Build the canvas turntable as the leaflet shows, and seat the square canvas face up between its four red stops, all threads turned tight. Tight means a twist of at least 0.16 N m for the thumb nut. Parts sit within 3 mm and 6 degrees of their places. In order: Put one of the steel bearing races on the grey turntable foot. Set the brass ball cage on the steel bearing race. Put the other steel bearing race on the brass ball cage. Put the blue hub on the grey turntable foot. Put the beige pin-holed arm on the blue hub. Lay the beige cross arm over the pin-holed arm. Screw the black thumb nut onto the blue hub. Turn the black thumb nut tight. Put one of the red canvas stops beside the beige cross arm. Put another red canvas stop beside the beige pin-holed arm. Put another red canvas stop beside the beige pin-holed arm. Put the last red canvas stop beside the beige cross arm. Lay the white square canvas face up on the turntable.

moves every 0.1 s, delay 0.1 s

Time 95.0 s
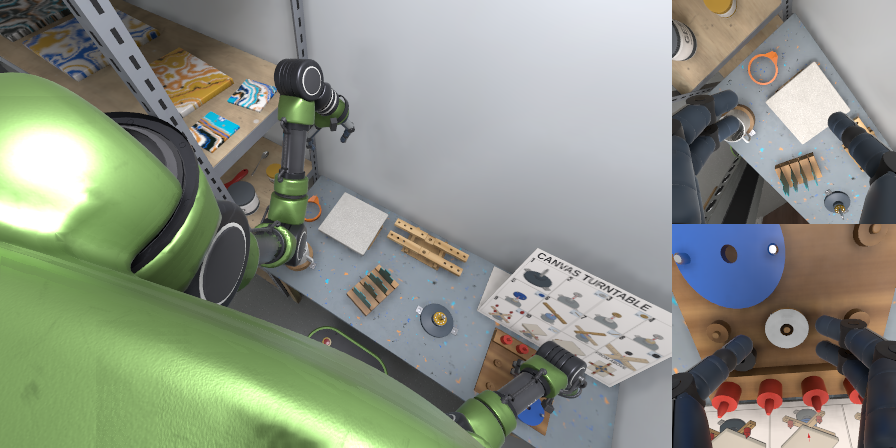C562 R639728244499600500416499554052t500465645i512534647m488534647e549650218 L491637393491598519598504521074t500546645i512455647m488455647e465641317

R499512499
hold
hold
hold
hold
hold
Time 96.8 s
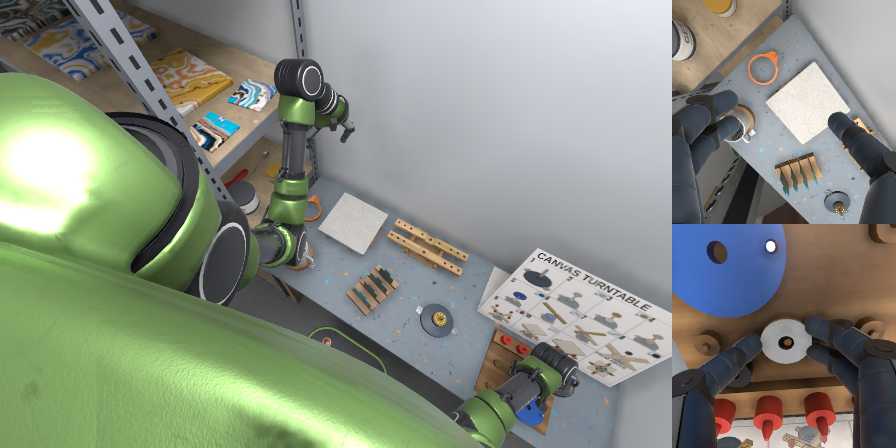C562 R639732244499600501416499554034t500474646i512525647m488525647e550650219 L491637393491598519598505521074t500546645i512455647m488455647e465641317

R488479508t500511496i500490497m500490497
R480476514t500511497
R468475522
R460475528500501500500
R454476533
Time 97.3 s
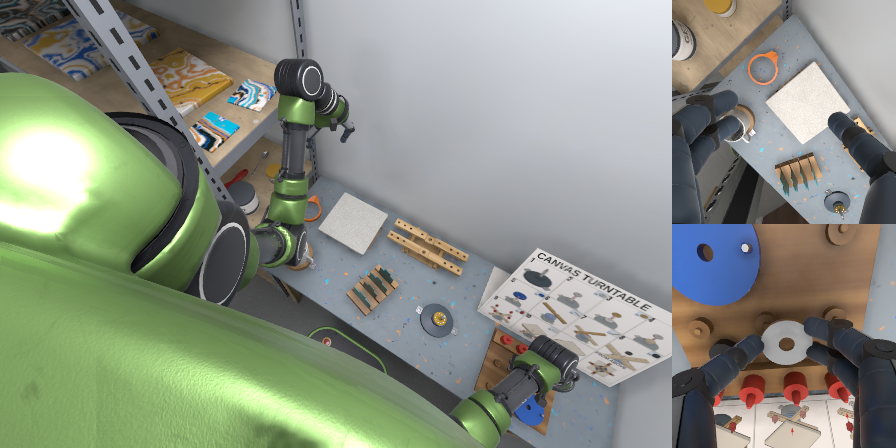C562 R633724249500600500416500554033t500475645i512524647m488525647e545650216 L491637393491598519598505522074t500546645i512455647m488455647e465641317

R451477535
R450479536500500500500
R450480536
R450482536
R449484536
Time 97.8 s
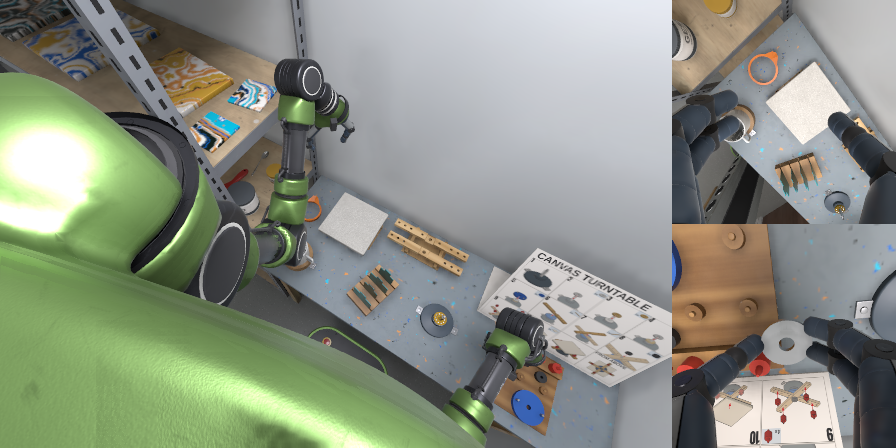C562 R614715264501600500416501554033t500475645i512524647m488525646e541649209 L491637393491598519598505522074t500546645i512455647m488455647e465641317

R449488537
R449492537
R452499535
R456506531
R466510524
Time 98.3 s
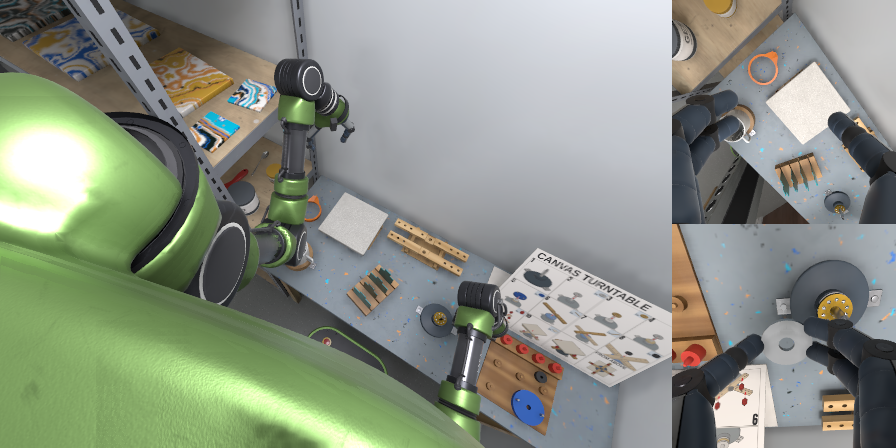C562 R592710279501600500416501554033t500475645i512524647m488525646e545649209 L491637393491598519598505522074t500546645i512455647m488455647e465641317

R476510517
R487507508
Rt500509498i500492498m500492498
R499501500t500507498i500494498m500493498
hold
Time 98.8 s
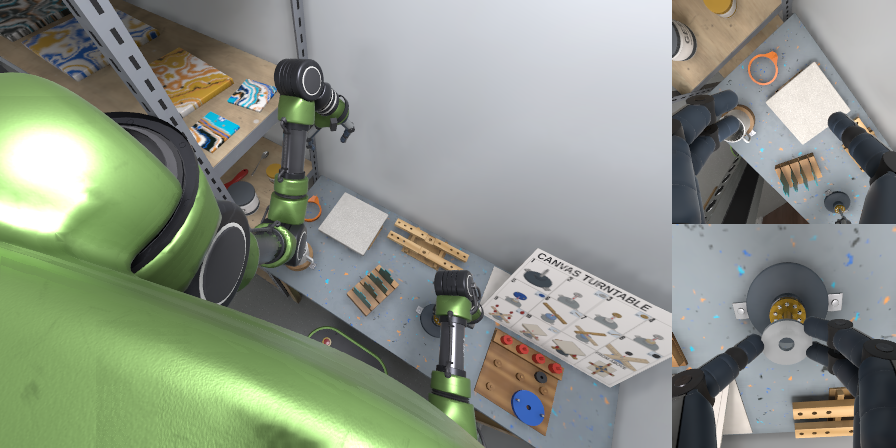C562 R583713286501600500416500554033t500475645i512524647m488525646e548650212 L491637393491598519598504521074t500546645i512455647m488455647e465641317

hold
Rt500508498
R499500499
R499502499
R498505498
R498508498
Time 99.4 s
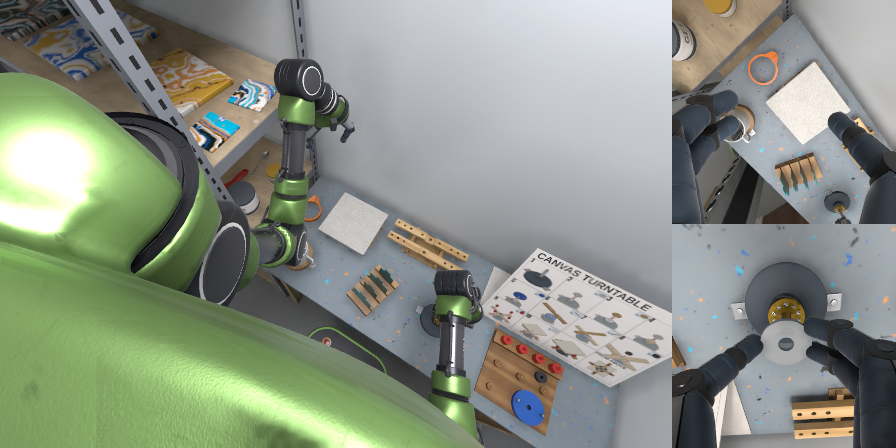C562 R583714287500600500416500554033t500474645i512524646m488525646e548650212 L491637393491598519598504521074t500546645i512455647m488455647e465641317

R499511498
R499512499
R500514499
R500516499
R500518499
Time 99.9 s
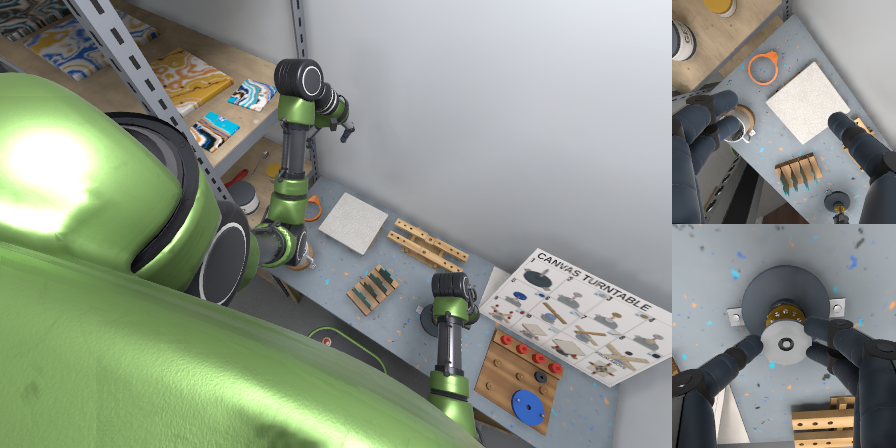C562 R582718286500600500416500554033t500474645i512524646m488525646e548650213 L491637393491598519598504521074t500546645i512455647m488455647e465641317

R500518499
R499515499
R500510499
R500505499
R500502499
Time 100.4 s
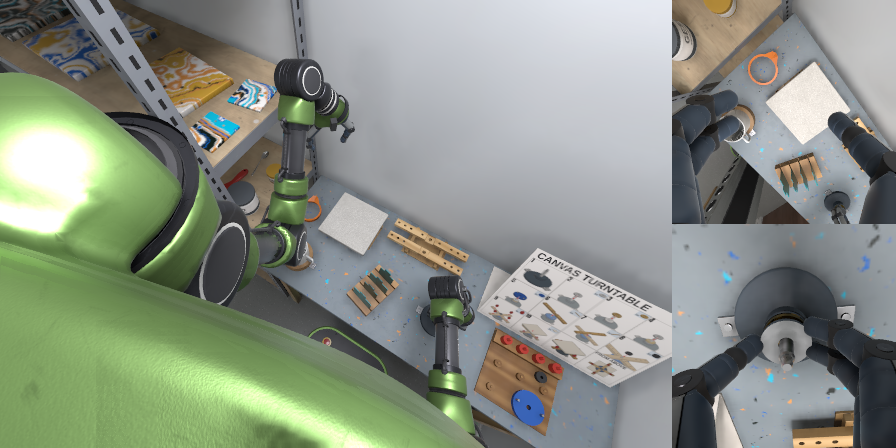C562 R582725286500600500416500554033t500474645i512524646m488525646e548650214 L491637393491598519598504521074t500546645i512455647m488455647e465641317

hold
hold
hold
Rt500504499i500497499m500496499
Rt500501500i500499500m500499500
Rt500498500i500501500m500502500
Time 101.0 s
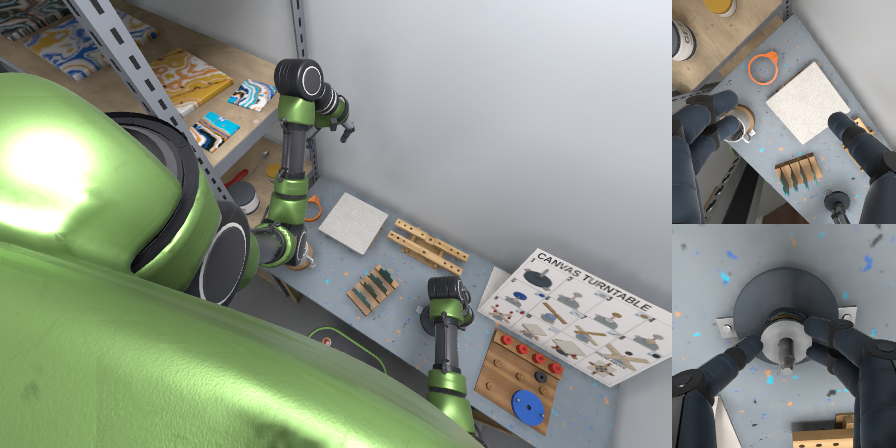C562 R582726286500600500416500554034t500474645i512524646m488525646e548650214 L491637393491598519598504521074t500546645i512455647m488455647e465641317

R500499499t500497500i500503500m500503500
R500494499t500496500i500504500m500504500
R500488499t500492500i500509500m500508500
R501477497t500485500i500516500m500515500
R504467495t500478500i500523500m500522500
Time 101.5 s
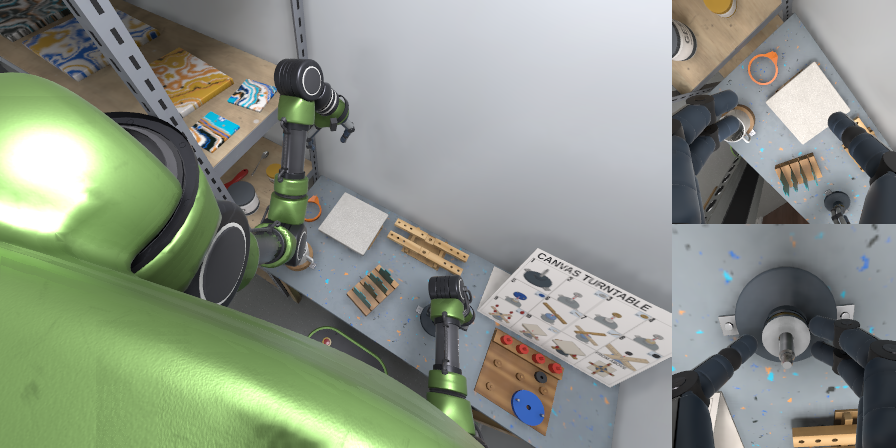C562 R582724286500600500416500554047t500467645i512530647m488531647e548650214 L491637393491598519598504521074t500546645i512455647m488455647e465641317

R510460488t500477500i500524500m500523500
R517457480500499500500
R525462470500498500500
R532469462500497500500
R538481456500496499500
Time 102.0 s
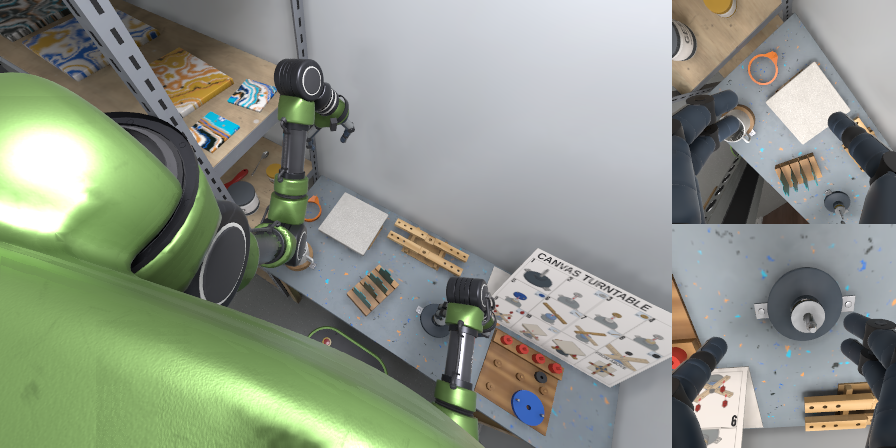C562 R588708279500600501415500553097t500443646i512556647m488556647e546649208 L491637393491598519598504521074t500546645i512455647m488455647e465641317

R542491453500496499500
R543501451499496499500
R544506451499496499500
R544510452499496499500
R543513451500496499500
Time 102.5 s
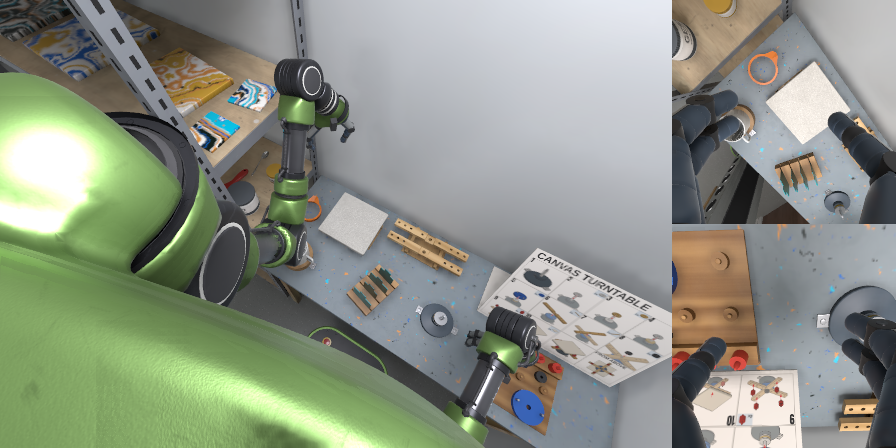C562 R606705260499600500412499548097t500442645i512557647m488556647e537648202 L491637393491598519598504521074t500546645i512455647m488455647e465641318

R543516452500496499500
R542519452500496499500
R543521452500496499500
R542522453499496498500
R541522455499496498500
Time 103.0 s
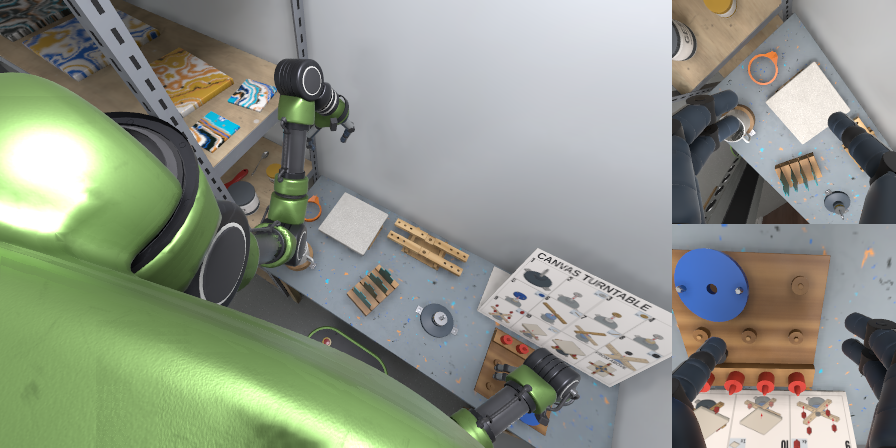C562 R624713240499600501410499543097t500442645i512557647m488556647e531648209 L491637393491598519598504521074t500546645i512455647m488455647e465641318

R537521459
R529517467500498499500
R521513476500498499500
R511507486
hold
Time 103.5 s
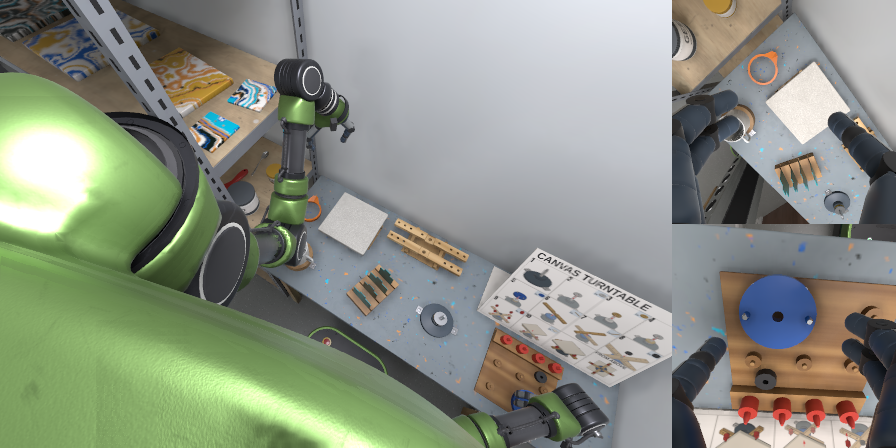C562 R637720226500600500408500539097t500442645i512557647m488556647e537649216 L491637393491598519598504521074t500546645i512455647m488455647e465641318

hold
hold
hold
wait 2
R500500500
hold
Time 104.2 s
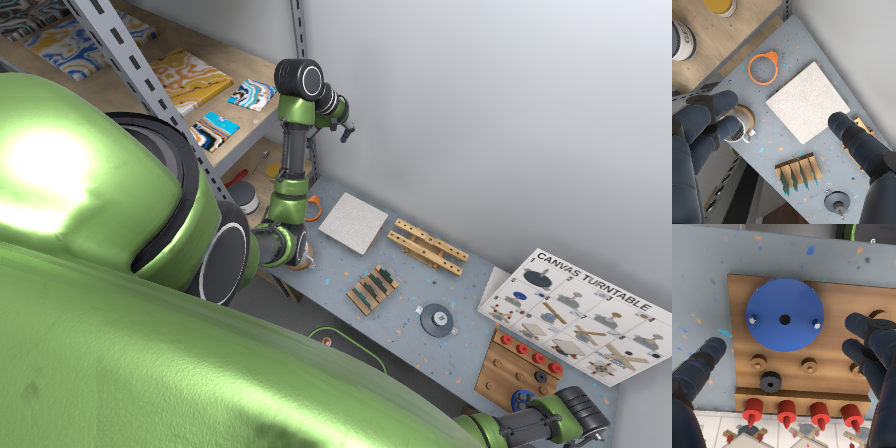C562 R638720225501600500408500539097t500442645i512557647m488556647e538649216 L491637393491598519598505521074t500546645i512455647m488455647e465641318

hold
hold
R500504499
R500510500
R500519500500500501500
R500525500
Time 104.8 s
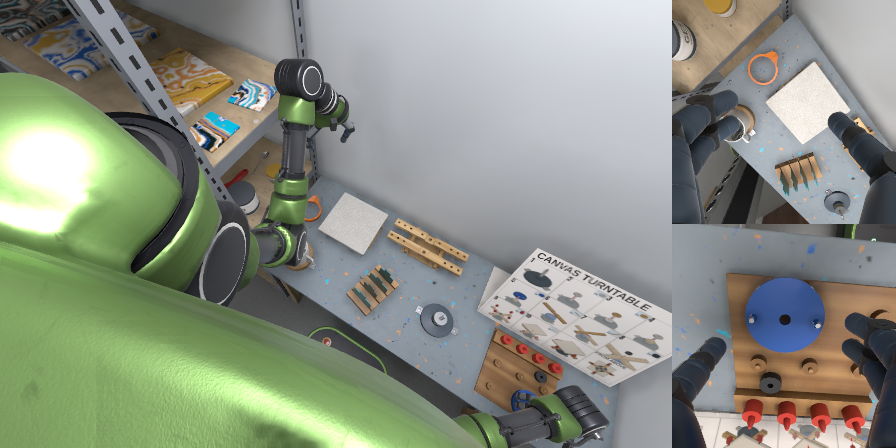C562 R638722225500600500408500539097t500442645i512557647m488556647e538649216 L491637393491598519598504521074t500546645i512455647m488455647e465641318

R500527499
R500525499
R500519499
R499512499
R499506499
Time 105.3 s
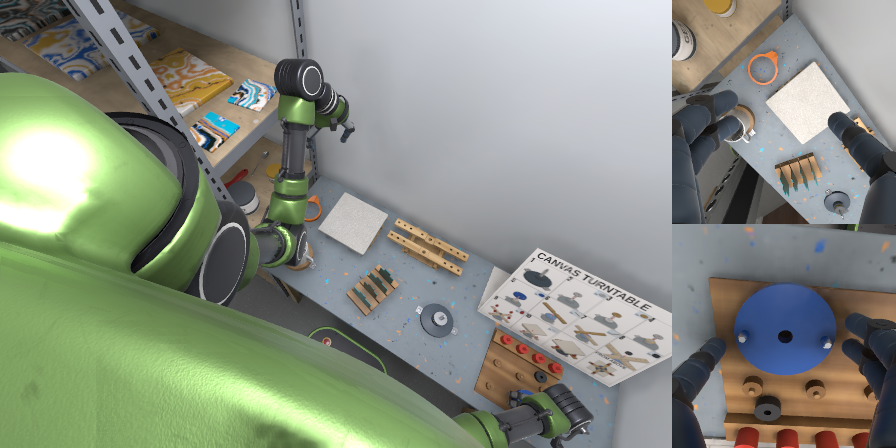C562 R638732225499600500408500539097t500442645i512557647m488556647e541649217 L491637393491598519598505521074t500546645i512455647m488455647e465640318

hold
hold
hold
Rt500504500i500496500m500496500
Rt500505500i500495500m500495500
Rt500505500i500495500
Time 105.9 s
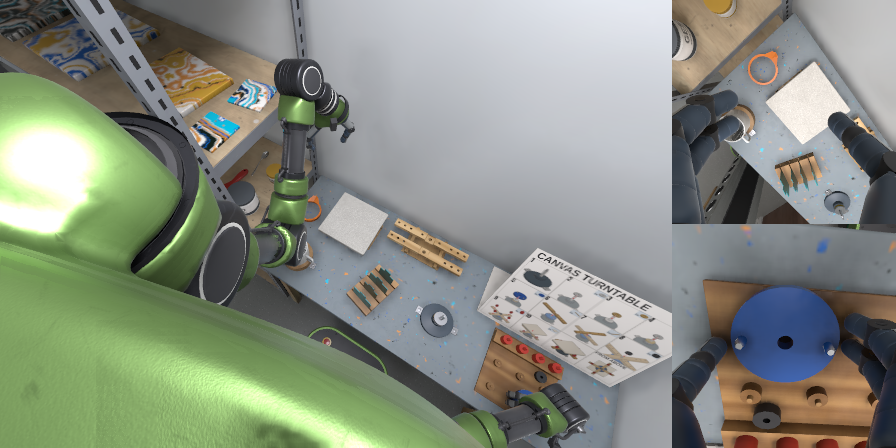C562 R638734225500600500408500539094t500444645i512555647m488555647e542650217 L491637393491598519598505521074t500546645i512455647m488455647e465641318

Rt500505500i500495500m500495500
Rt500505500i500495500m500495500
Rt500505500i500495500m500495500
Rt500505500i500495500m500501500
Rt500501500i500495500m500501500
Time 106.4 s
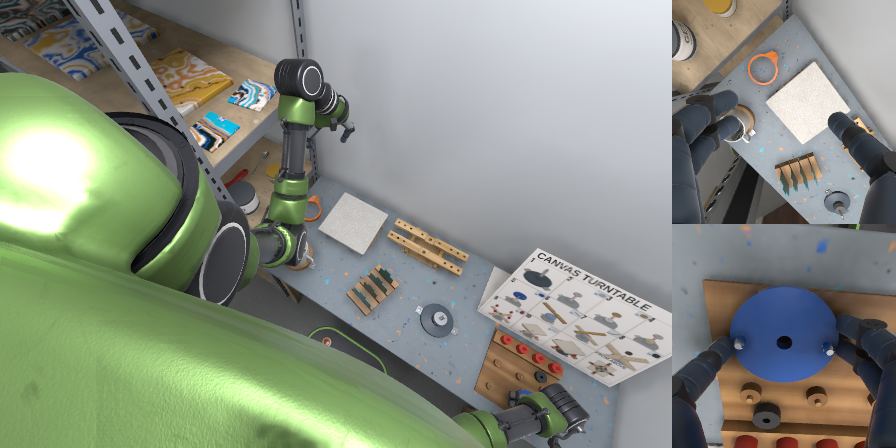C562 R638734225500600500408500539081t500451645i512547647m488550647e542650217 L491637393491598519598505521074t500546645i512455647m488455647e465641318

R500497499i500495500
R499493500t500503500i500498500m500497500
R498486502t500508500i500495500m500494500
R494481505t500513500i500492500m500491500
R486478514i500491500m500491500
R475478525t500513499i500490500m500490500
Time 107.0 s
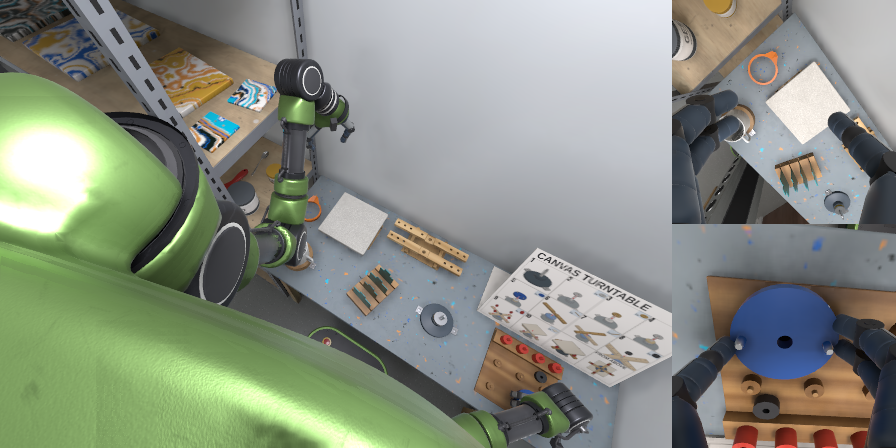C562 R637730226500600500408500539079t500452645i512546647m488549647e540649216 L491637393491598519598505521074t500546645i512455647m488455647e465640318

R465478537
R458480544
R455480548i500489499
R454481549
R453482550
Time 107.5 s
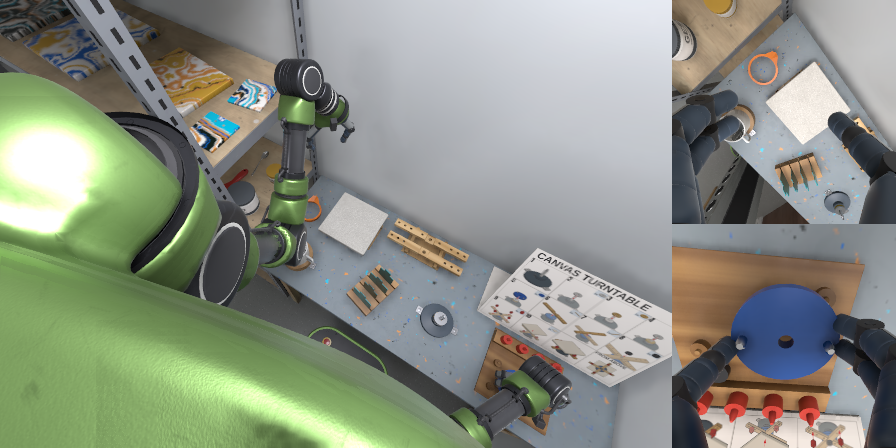C562 R624721241500600499408500539078t500453645i512547647m488549647e532648209 L491637393491598519598505522074t500546645i512455647m488455647e465641318

R453483550
R453484551
R453485551
R452486551
R452488551
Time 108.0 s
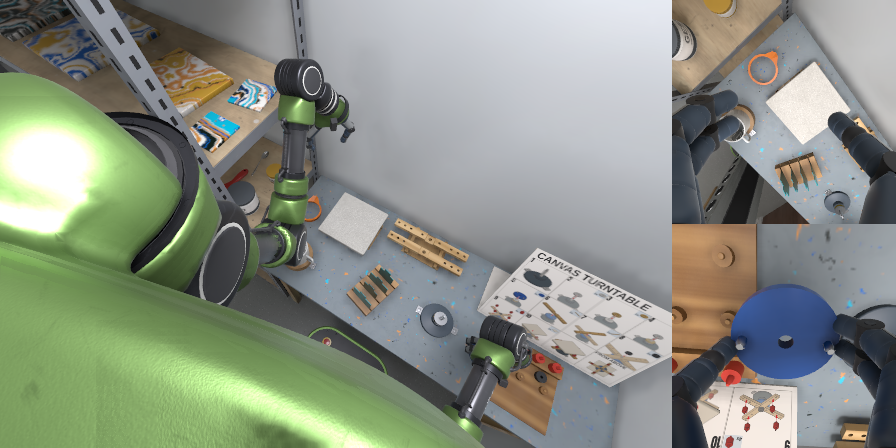C562 R604714263501600499408501539078t500453645i512546646m488549647e536647201 L491637393491598519598505522074t500546645i512455647m488455647e465641318

R453491550
R456496547
R465499538
R475501527
R486501515
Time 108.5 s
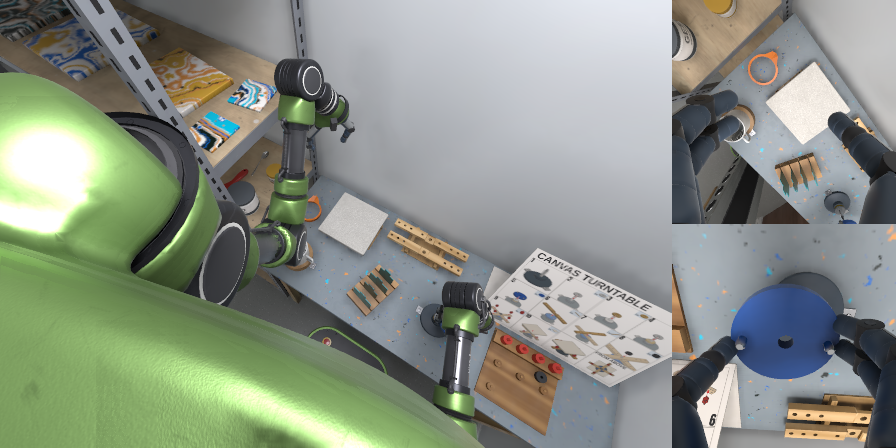C562 R586711283501600500408501539078t500453645i512546646m488549647e546649207 L491637393491598519598505521074t500546645i512455647m488455647e465640317

hold
hold
hold
hold
hold
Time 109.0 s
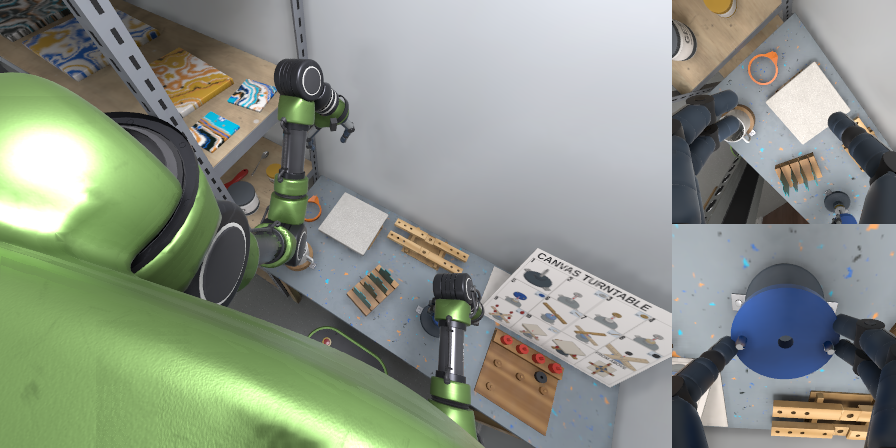C562 R582712287500600500408500539078t500453645i512546646m488549647e547649209 L491637393491598519598504521074t500546645i512455647m488455647e465641317

R500499499503500500500
R500500498504500499500
R500502498506500499500
R500504498506500499500
R500507498505500499500
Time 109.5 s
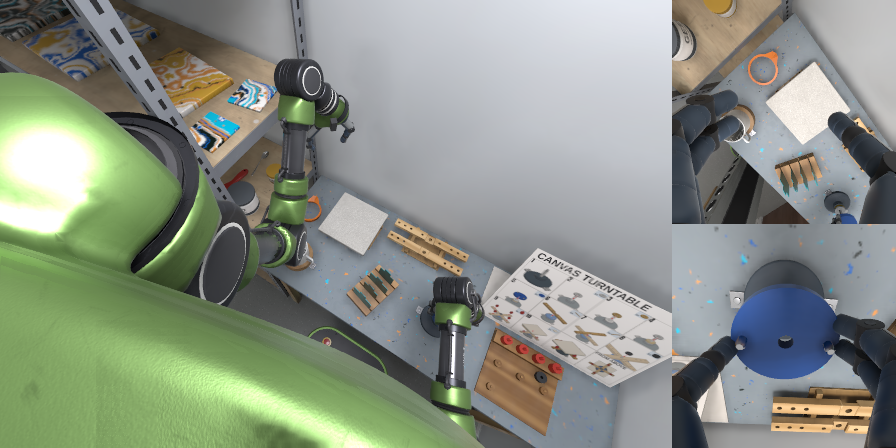C562 R582712287501600504408499538078t500453645i512546646m488549647e547649207 L491637393491598519598504521074t500546645i512455647m488455647e465641317

R500510498504500499500
R500512499
R500513499
R500514499
R500515499
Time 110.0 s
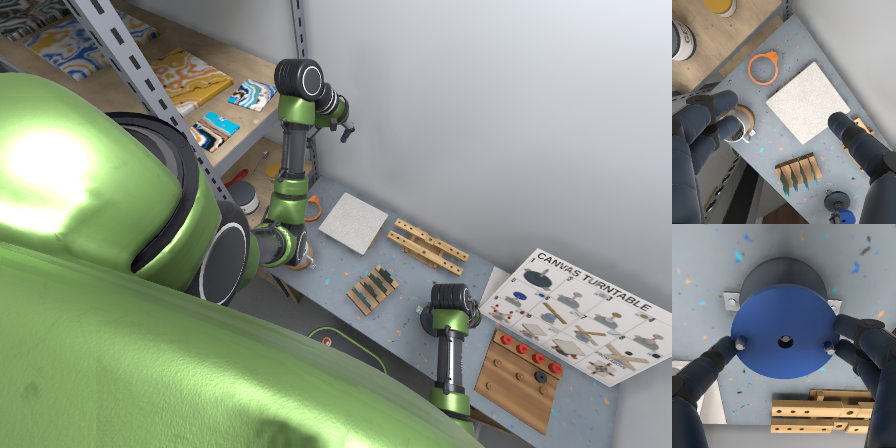C562 R582717287501600509408498538078t500453645i512546646m488549647e546649205 L491637393491598519598504521074t500546645i512455647m488455647e465640317

R499516499
R499515499
R500511499
R500506499
hold
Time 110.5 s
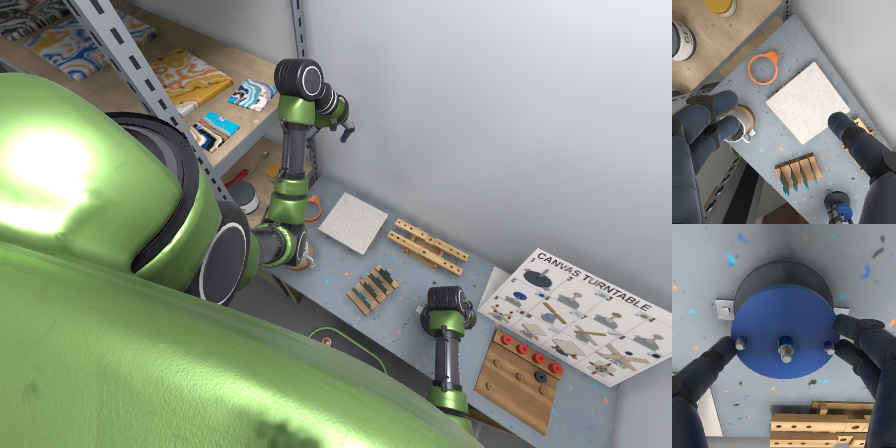C562 R582723287501600509408498538078t500453645i512546646m488549647e546649206 L491637393491598519598504521074t500546645i512455647m488455647e465640317

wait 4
R500499498
hold
hold
Rt500506500i500495500m500495500
Rt500499500i500499500m500499500
Rt500498500i500501500m500502500
R500499498t500497500i500503500m500503500
R500496498t500497500i500504500m500504500
R500491498t500492500i500508500m500507500
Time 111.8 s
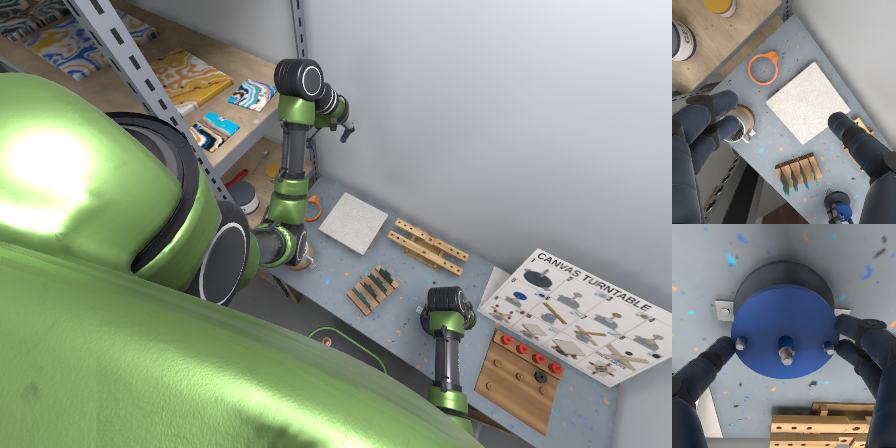C562 R582723286501600509408498538082t500451645i512548646m488551646e546649206 L491637393491598519598504521074t500546645i512455647m488455647e465641317

R500484498t500492500i500508500
R500479497m500503500
R500479497
R499484497
R499490498
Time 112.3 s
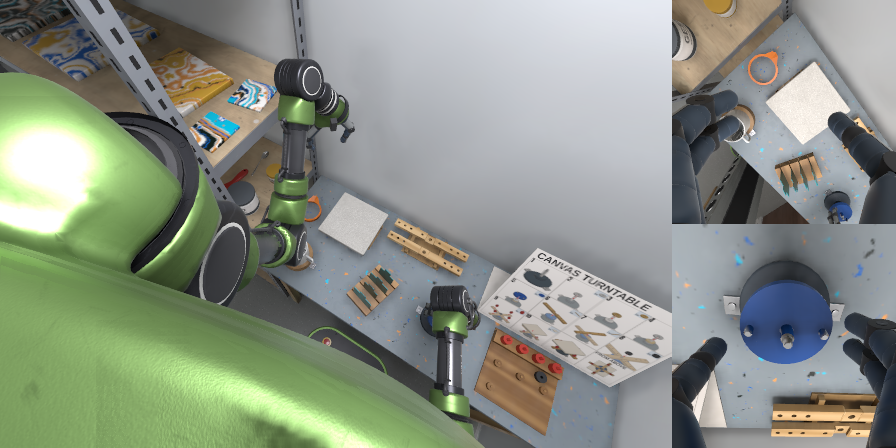C562 R582717286501600509408498538098t500443645i512557647m488557647e546649204 L491637393491598519598504521074t500546645i512455647m488455647e465641317

hold
hold
hold
R500500505500497500500t500505500i500495500m500496500
R500501512499494499500t500513500i500488500m500488500
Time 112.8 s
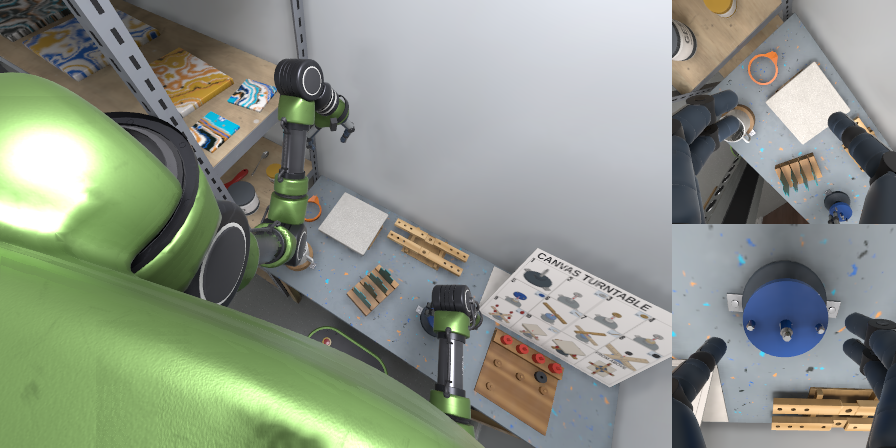C562 R582715286501600509408498538098t500442645i512557646m488557647e546649204 L491637393491598519598504521074t500546645i512455647m488455647e465641317

R499502524499487499500i500488500m500488500
R498502535499482498500t500512500i500488500m500488500
R498503548499475498500t500512500i500488500m500488500
R497503557499470497500t500512500i500488500m500488500
R497504562499467497500t500512500i500488500m500488500
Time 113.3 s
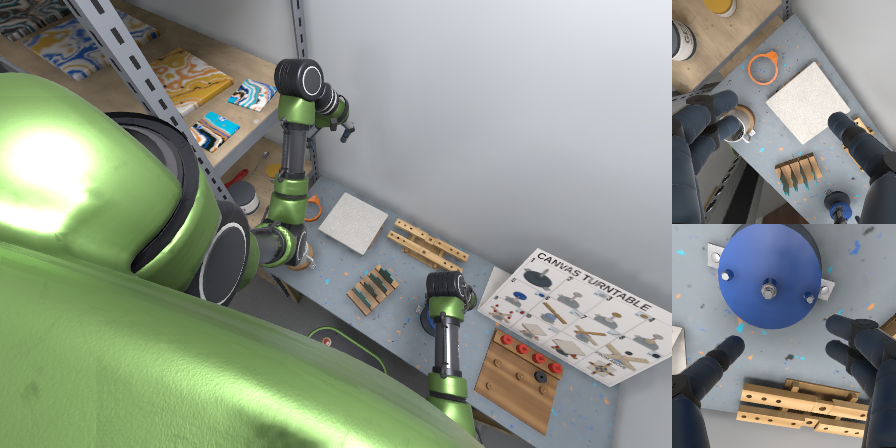C562 R582716299502600507401501515063t500460645i512540646m488540647e548650212 L491637393491598519598504521074t500546645i512455647m488455647e465641318

R497504564500466497500t500502500i500498500m500498500
R497504564500466497500t500506499i500496499m500496499
R497504564500466497500t500501500i500499500m500499500
R497503565500465497500t500505500i500496500m500496500
R497504565500465497500t500501501
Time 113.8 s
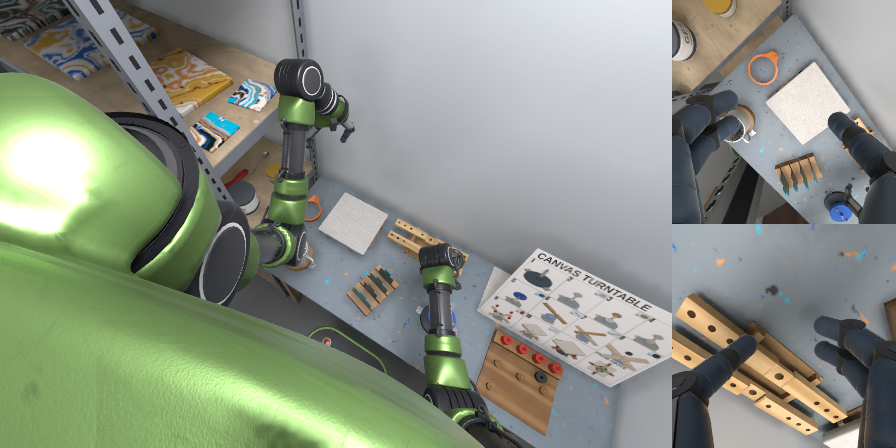C562 R581718326503600506406505466046t500469645i512532646m488533646e551649230 L491637393491598519598504521074t500546645i512455647m488455647e465641317

R497504565500466497500t500503500i500498500m500498500
R497504563500467497500t500507498i500495499m500495499
R497503557500470497500t500499500i500499500m500499500
R498502549500473498500
R499501536500480498500
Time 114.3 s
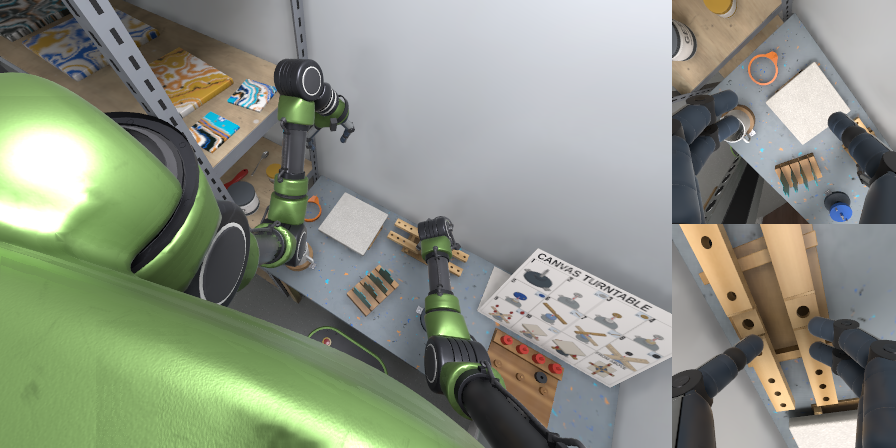C562 R580720353504600506433507426038t500473645i512528646m488528646e554643252 L491637393491598519598504521074t500546645i512455647m488455647e465641317

R499500524500486499500
R500500512
R500499504501497500500
hold
hold
